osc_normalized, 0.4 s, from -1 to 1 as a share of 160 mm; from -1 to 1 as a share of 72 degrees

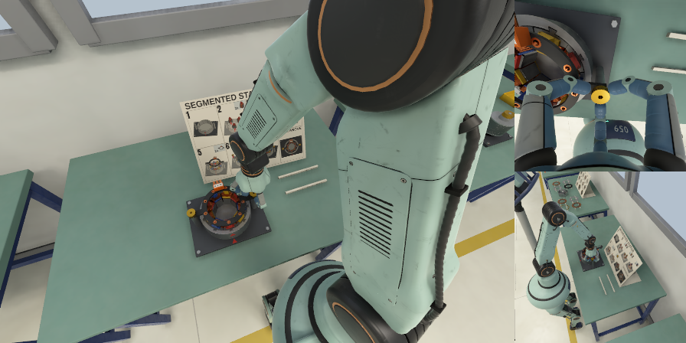R 340 94 98, 1 -1 -100, -39 -92 1, 28, tips 0 -23 132, 19 10 132, -18 11 132. Base. Camera 36 187 698, 53 -18 -83, -32 -95 0

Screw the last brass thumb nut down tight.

[0.000, 0.000, 0.000, -0.005, 0.009, 0.626, 0.56, 0.000, 0.000, 0.000, 0.007, 0.015, 0.001, -0.009, 0.003, 0.001, 0.000, 0.000, 0.000]
